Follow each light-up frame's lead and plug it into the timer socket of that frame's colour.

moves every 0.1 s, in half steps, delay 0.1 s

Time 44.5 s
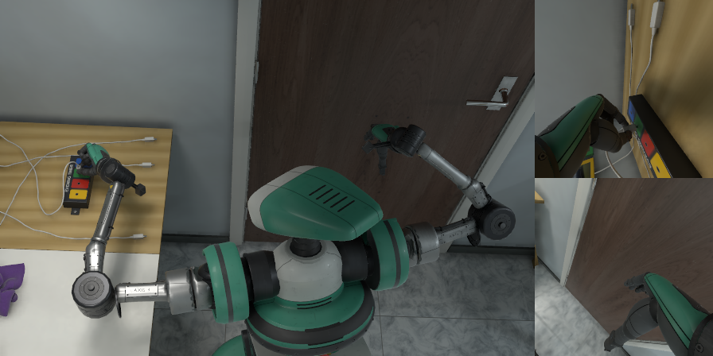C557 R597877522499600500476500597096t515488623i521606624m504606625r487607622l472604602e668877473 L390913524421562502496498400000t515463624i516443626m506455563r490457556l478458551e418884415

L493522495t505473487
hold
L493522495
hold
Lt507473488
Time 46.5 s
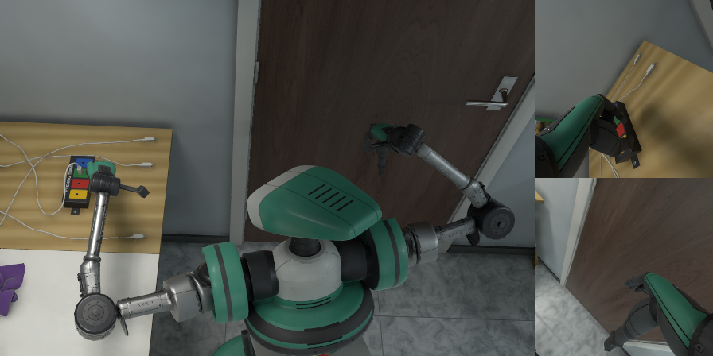C557 R596877522499600500476500597096t515488623i521606624m504606625r487607622l472604602e668877473 L409910503478597501500501400013t514473625i515433626m507457573r490459565l478460558e425874393

L525500436503496437500r500500501
L525502436503496437500
L525504434501496437500l500501501
L523504436501496439500
L522506442502496445500
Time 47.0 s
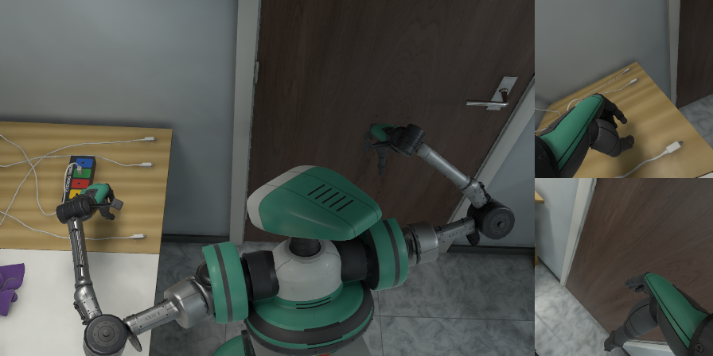C557 R596877522499600500476500597096t515488623i521606624m504606625r487607622l472604602e668877473 L418910485534594503505501400013t514473625i515433626m507457574r490459566l479461559e432873381

L519510451501498453500
L514516460500498462500
L510526474500500474500
L504534487500500488500
L502530498499500496500
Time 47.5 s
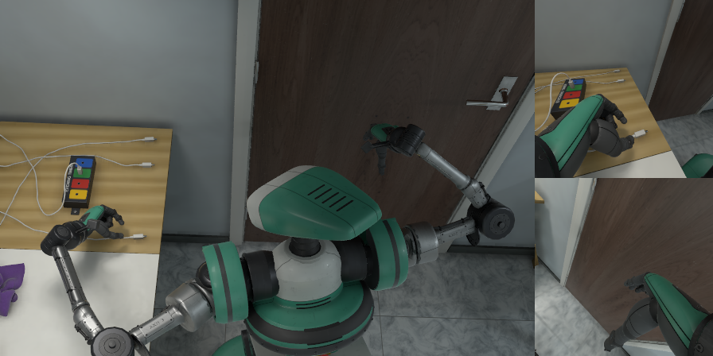C557 R596877522499600500476500597096t515488623i521606624m504606625r487607622l472604602e668877473 L423914475564577505507500400013t514473625i515433626m507457574r490459566l478461560e435875377

L500514500
hold
hold
L513508504500498500500
L523516509500496500500
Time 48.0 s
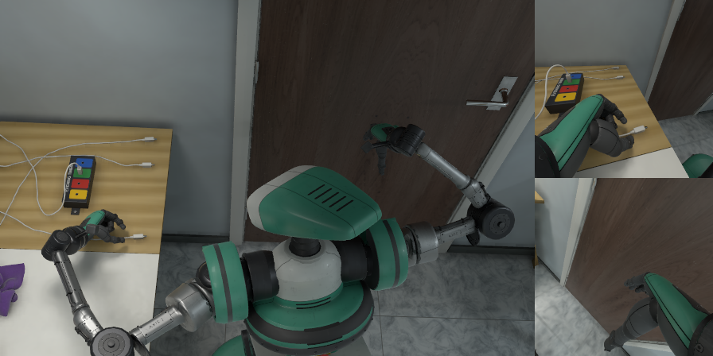C557 R596877522500600500476500597096t515488623i521606624m504606625r487607622l472604602e668877473 L424917475564576505507500400013t514473625i515433626m507457574r490459566l478461560e435875377

L532522510500496500500
L532524510500496502500
L523526507
L513524504500498500500
L505518503
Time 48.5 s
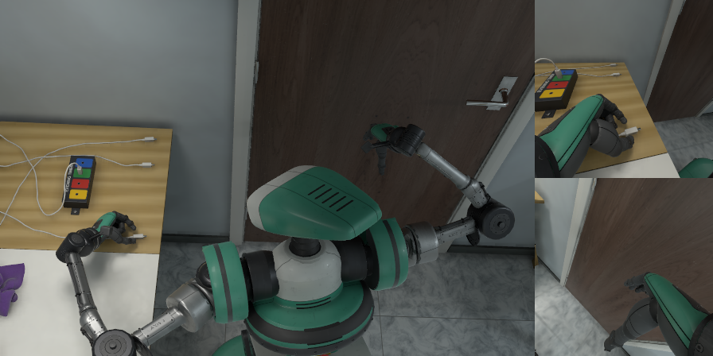C557 R596877522500600500476500597096t515488623i521606624m504606625r487607622l472604602e668877473 L431923477564577507510500401013t514473625i515433626m507457574r490459566l478461560e437875375

L500512502
hold
hold
hold
Lt499494500i500505500
L500500498
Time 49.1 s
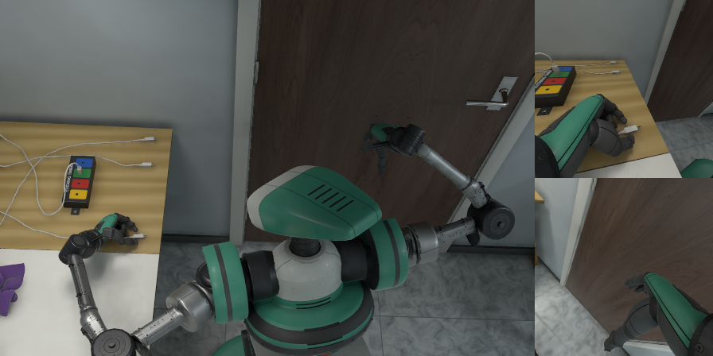C557 R596877522500600500476500597096t515488623i521606624m504606625r487607622l472604602e668877473 L431925477564577507511500401012t516473625i515434626m507457574r490459566l478461560e436875376

Li500506500
Lt499494500i501506500
Lt499494500i501506500
Lt499494500i501506500
Lt499497499i500502499
